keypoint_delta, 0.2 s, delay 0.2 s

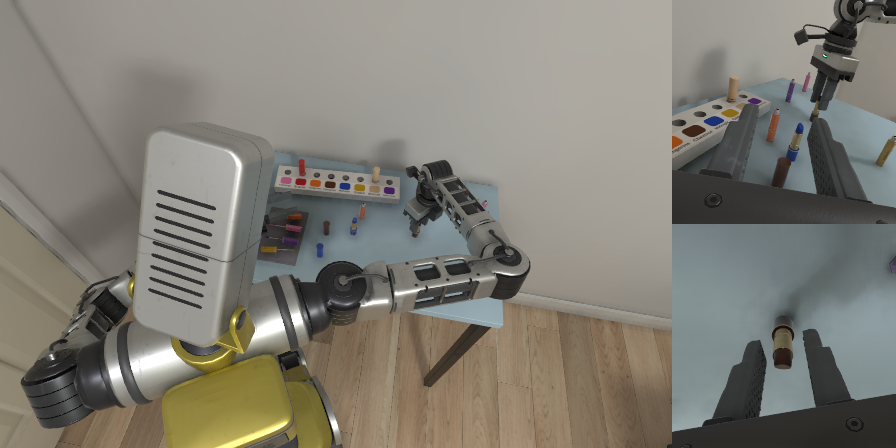R 257 944 623, 0 100 0, 78 0 63, 30. L -89 849 617, 94 0 33, 33 -1 -94, 40. Base. Camera 999, 3 84 55, 100 -3 0

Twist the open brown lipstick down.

R500505499515499513484499488 L500500500 B500500500
